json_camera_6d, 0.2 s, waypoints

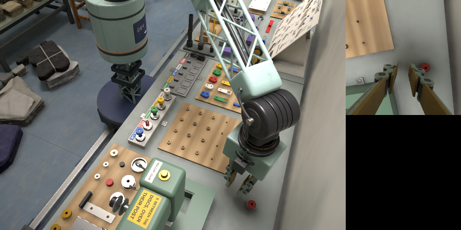R 194 211 795, -1 63 77, 73 54 -43, 29. Base. Camera 1590, 0 -65 -76
{"arm": {"position": [0.194, 0.211, 0.795], "rotation": [0.685, -0.560, 0.466, 0.728, 0.535, -0.428], "gripper": 0.029}, "base": [0.000, 0.000, 0.000]}

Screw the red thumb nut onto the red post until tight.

{"arm": {"position": [0.224, 0.239, 0.785], "rotation": [0.698, -0.547, 0.462, 0.716, 0.529, -0.456], "gripper": 0.029}, "base": [0.000, 0.001, 0.000]}
